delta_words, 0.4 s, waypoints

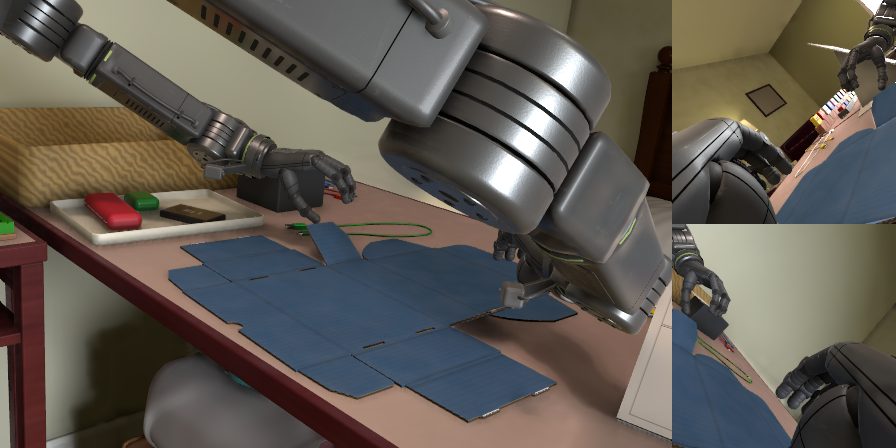R 217 252 749, -10 75 66, -11 -67 74, 46, tips 12 10 104, 18 69 106, 3 69 105, -10 69 102, -23 71 92. L 14 252 988, 63 75 -20, -71 66 23, 44, tips 12 -12 104, 18 -69 105, 3 -69 105, -10 -69 102, -23 -71 92. Base. Camera 1124, 3 27 96, 100 -10 0

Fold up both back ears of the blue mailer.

R left 18 up 20 away 22 tipaway 0 close 4t505504500i500500500r500500500 L right 19 up 20 near 19 cw 1 tipright 1 close 2t504498501i500500500m500501500r500500500 B500500500
